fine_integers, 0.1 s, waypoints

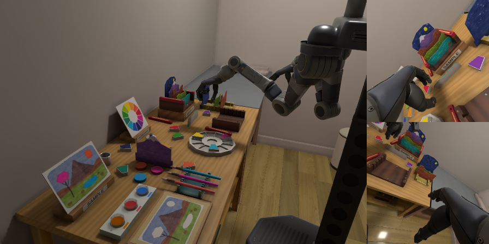R 318 -288 191, 0 0 -100, 100 0 0, 96, tips 15 -12 123, 21 106 124, 4 106 125, -13 107 122, -28 104 102. L 589 46 149, 4 25 -97, -98 -16 -8, 39, tips 15 -20 124, 24 -72 126, 6 -75 125, -10 -40 67, -22 -39 60. Base. Camera -83 1232 621, 51 -76 -41, -82 -58 4
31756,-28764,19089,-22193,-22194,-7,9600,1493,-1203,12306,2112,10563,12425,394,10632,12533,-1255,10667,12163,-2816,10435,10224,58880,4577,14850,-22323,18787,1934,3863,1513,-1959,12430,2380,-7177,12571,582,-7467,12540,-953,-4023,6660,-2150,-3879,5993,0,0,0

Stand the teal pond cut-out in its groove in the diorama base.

31714,-28762,19111,-22201,-22200,-7,9600,1492,-1200,12307,2112,10562,12425,393,10631,12533,-1256,10666,12164,-2816,10434,10224,64727,4011,10474,-22187,17488,2424,1941,1510,-3099,12432,2383,-6215,12579,582,-6608,12544,-954,-4028,6654,-2151,-3886,5950,-2,1,0
